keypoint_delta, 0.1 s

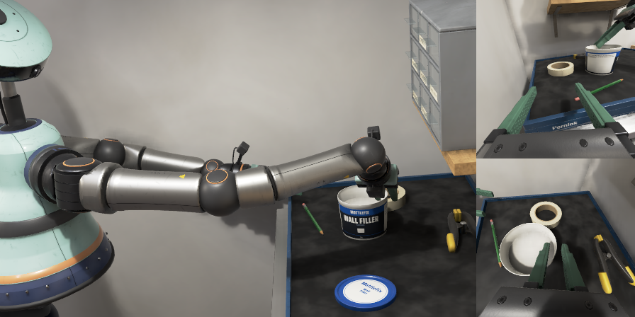R 246 639 1361, 26 70 67, 94 -1 -35, 24. L 75 689 1591, 96 16 -24, -24 0 -97, 80. Camera 1580, -4 35 93, 99 12 0

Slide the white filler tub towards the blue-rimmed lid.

R494472486490500503508500496 L500500500
